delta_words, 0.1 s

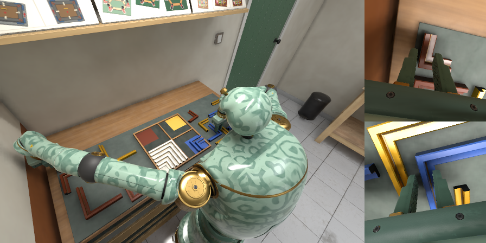R 275 740 682, 1 100 0, -80 1 -60, 24. L -543 717 396, -14 98 17, 80 1 60, 24. Base. Camera 773, 5 71 70, 100 -7 0

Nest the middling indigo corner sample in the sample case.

R down 1 tipaway 0 close 24 L right 0
